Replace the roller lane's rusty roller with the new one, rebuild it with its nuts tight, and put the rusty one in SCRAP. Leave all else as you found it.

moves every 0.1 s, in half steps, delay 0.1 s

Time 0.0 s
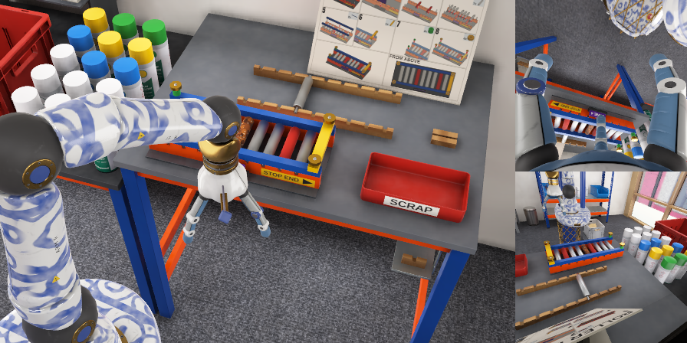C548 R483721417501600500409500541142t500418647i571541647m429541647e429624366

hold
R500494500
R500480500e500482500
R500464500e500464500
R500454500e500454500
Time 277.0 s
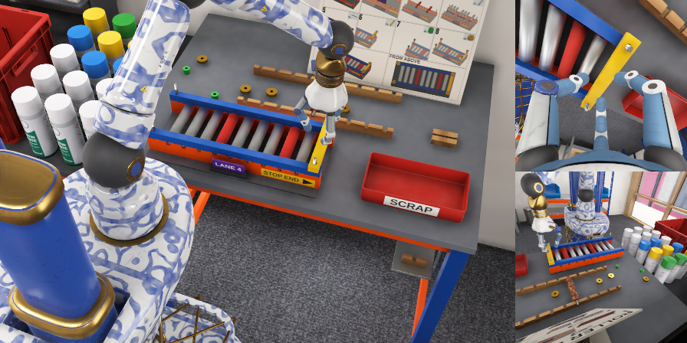C548 R533736491497600502595504470042t500472646i525515647m474515647e467633475

R433498569497514499500e452490518
R425502578497516499500e447494521
R422506582500516500500e448498523
R421510580500516500500
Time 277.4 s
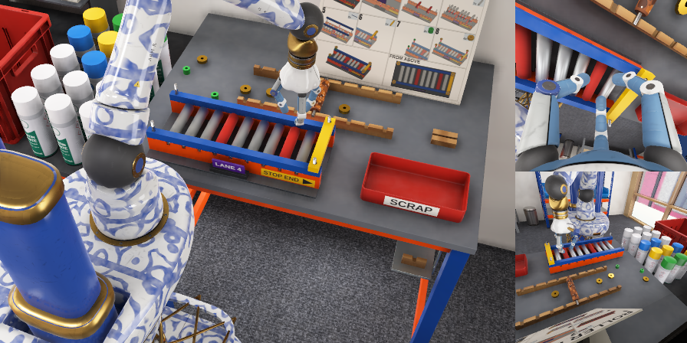C548 R520736504498600501592503461039t500472646i524514646m476514647e456631479

R421512580500516500500
R423512579500516500500
R423512579500514500500
R422514582499514498500
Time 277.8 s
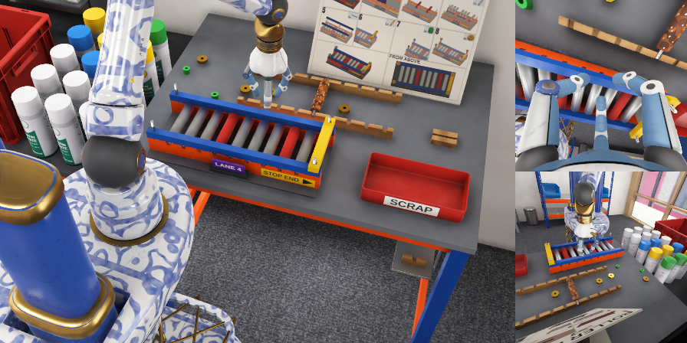C548 R501738523498600501586502449040t500472647i524514647m476514647e446632484

R422516582499516498500
R423516579500516500500
R423516579500516500500
R425516578500516500500
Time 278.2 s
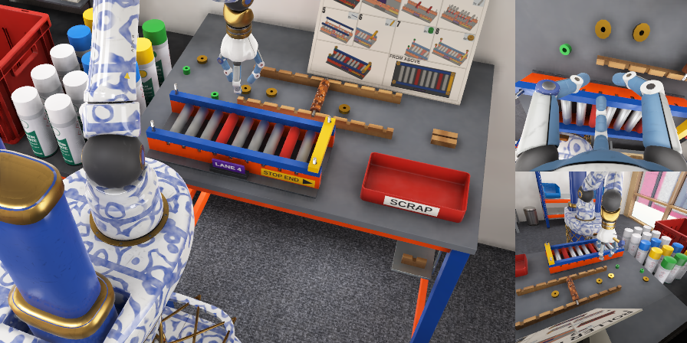C548 R484742540499600501580501440040t500472647i524514647m476514647e436636491

R421518580502516499500
R423520579502516499500
R422520582500514500500
R424522580500514500500
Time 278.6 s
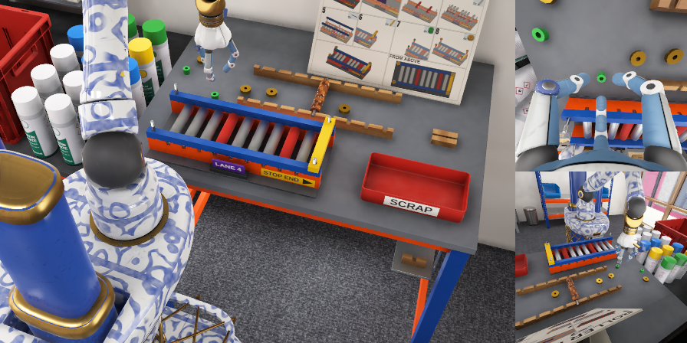C548 R469745555500600500573500431040t500472647i524514647m476514647e427644497

R426524576500516500500
R432524570502514499500
R444524557502512499500
R459524542500508500500
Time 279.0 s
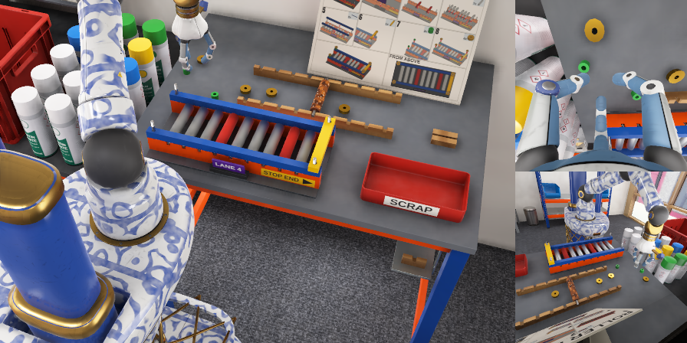C548 R452751573501600500564499423040t500472647i524514647m476514647e420656504

R476520526501504502500
R492514513503502501500
R498506504
hold
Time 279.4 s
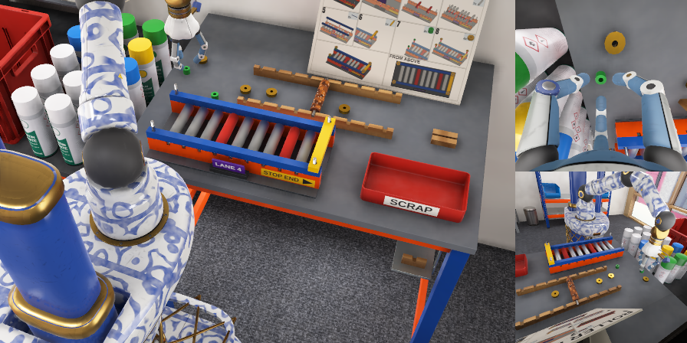C548 R447755578501600500562499421040t500472647i524514647m476514647e419662507

hold
hold
hold
R501512497t500505500i496497500m504497500e495508503
R501524494t500503499i496497498m505497498e494512506
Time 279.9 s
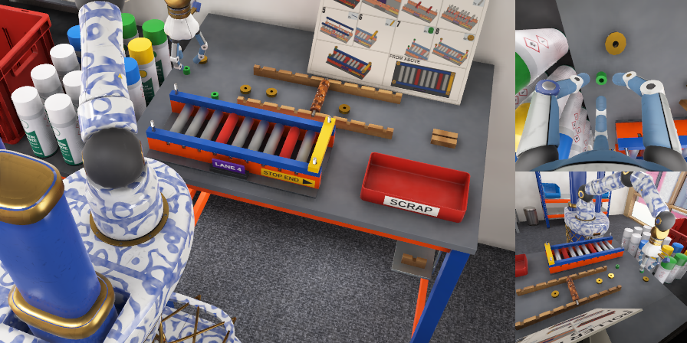C548 R447755578500600500562500421040t500472647i524514647m476514647e419662507

R501526497t500502500i498499500m502499500e499512506
R501522497t500501500i498499500m502499500e501510504
R502516499t500505498i494497498m506497498e501508504
R500512500t500501500i499500500m501500500e502508506
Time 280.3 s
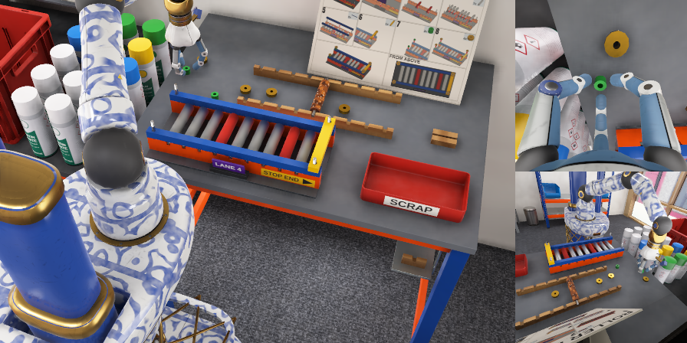C548 R447760577500600500562500421032t500476646i520512646m479512646e418665508

R500508500t500504499i496498498m504497498e501504502
Rt500499501i502501501m498501501e501502502
Rt500501500i498499500m502499500
Rt500498501i502501502m498502502
R500500500500498500500t500501501i500500501m500500501
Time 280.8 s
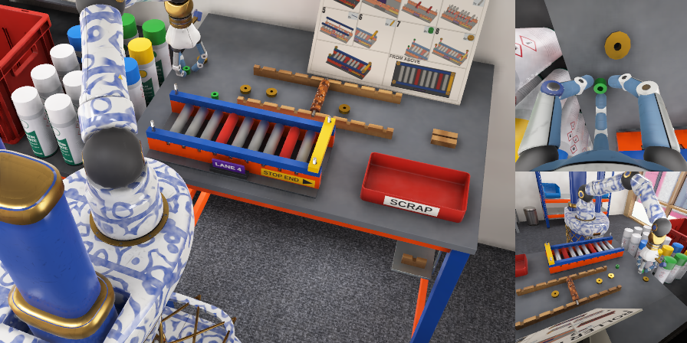C548 R447762578500600500562500421026t500478646i518511645m482510645e418666509

R500498500500494500500t500503501i497498501m503498501
R500498500501488502500t500505500
R500500500501486502500t500505500i496497500m504497500
R500500500500486500500t500501499i499499499m501499499
